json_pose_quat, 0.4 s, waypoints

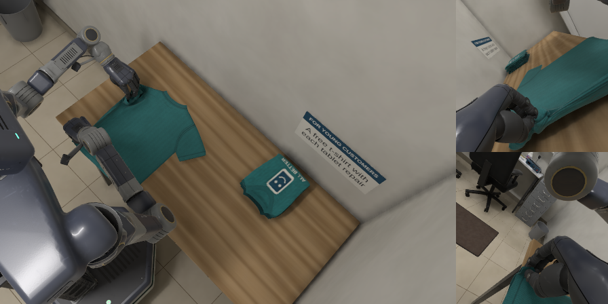R 243 219 836, 0 15 -99, 0 99 15, 0, tips 18 49 120, 23 58 126, 5 53 124, -13 49 122, -27 51 109. L 484 234 839, 0 -33 -94, -11 94 -33, 0, tips 14 -57 117, 23 -51 124, 3 -57 125, -13 -51 122, -28 -53 109. Base. Camera 100 -472 2163, 34 20 -92, 69 -71 10
{"right": {"position": [0.243, 0.219, 0.836], "rotation": [0.001, 0.002, -0.997, -0.075], "gripper": 0.000, "thumb": [0.018, 0.049, 0.120], "index": [0.023, 0.058, 0.126], "middle": [0.005, 0.053, 0.124], "ring": [-0.013, 0.049, 0.122], "little": [-0.027, 0.051, 0.109]}, "left": {"position": [0.484, 0.234, 0.839], "rotation": [0.008, 0.053, -0.984, 0.169], "gripper": 0.000, "thumb": [0.014, -0.057, 0.117], "index": [0.023, -0.051, 0.124], "middle": [0.003, -0.057, 0.125], "ring": [-0.013, -0.051, 0.122], "little": [-0.028, -0.053, 0.109]}, "base": [0.000, 0.000, 0.000]}

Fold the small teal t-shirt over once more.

{"right": {"position": [0.236, 0.228, 0.837], "rotation": [0.000, 0.002, -0.998, -0.068], "thumb": [0.020, 0.075, 0.104], "index": [0.019, 0.034, 0.115], "middle": [0.005, 0.044, 0.120], "ring": [-0.012, 0.050, 0.121]}, "left": {"position": [0.477, 0.243, 0.839], "rotation": [0.008, 0.053, -0.983, 0.174], "thumb": [0.019, -0.075, 0.105], "index": [0.019, -0.035, 0.116], "middle": [0.004, -0.046, 0.120]}}
